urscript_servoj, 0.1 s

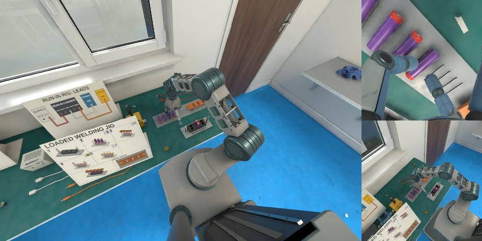R joints 83 -100 50 80 0 49 104, 524 -24 38, 0 0 -100, 7 -100 0, 23, tips 0 -21 157, 124 0 138, 0 21 158, -124 0 138. Torso joints 539. Base. Head -23 57. Camera 4 136 767, 50 -21 -84, -39 -92 0
servoj([1.4440, -1.7500, 0.8795, 1.4041, -0.0028, 0.8580, 1.8132])
rq_move(219)
set_thumb([0.000, -0.021, 0.157])
set_index([0.124, 0.000, 0.138])
set_middle([0.000, 0.021, 0.158])
set_ring([-0.124, 0.000, 0.138])
set_torso([0.539])
set_base([0.000, 0.000, 0.0000])
set_head([-0.3987, 1.0005])

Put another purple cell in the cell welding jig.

servoj([1.4383, -1.7449, 0.9039, 1.4066, -0.0025, 0.8302, 1.8075])
set_head([-0.3984, 0.9992])
